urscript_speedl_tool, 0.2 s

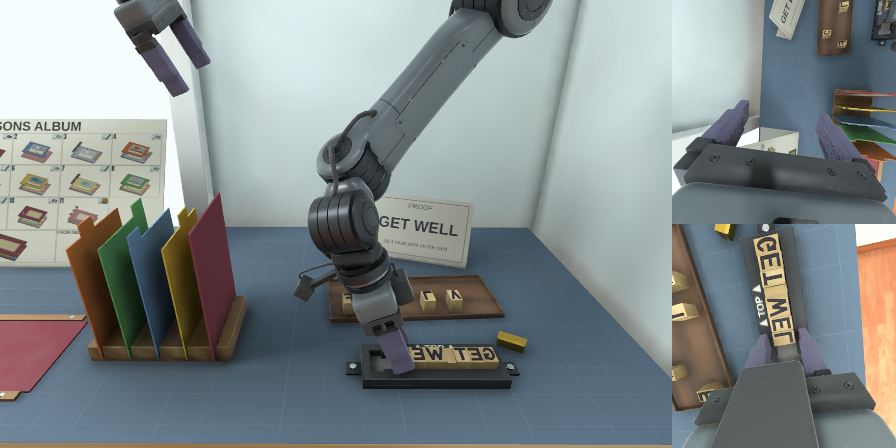R 88 406 477, 38 93 0, 0 0 -100, 42. L -235 69 739, 39 89 25, -11 31 -94, 94. Base. Camera 442, 0 41 91, 100 0 0

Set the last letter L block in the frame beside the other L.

speedl(in_tool([0.008, 0.000, -0.021, 0.00, 0.00, 0.00]), a=5) # right
rq_move(142) # right
speedl(in_tool([0.000, 0.000, 0.000, 0.00, 0.00, 0.00]), a=5) # left
rq_move(0) # left
set_base([0.000, 0.000, 0.00])
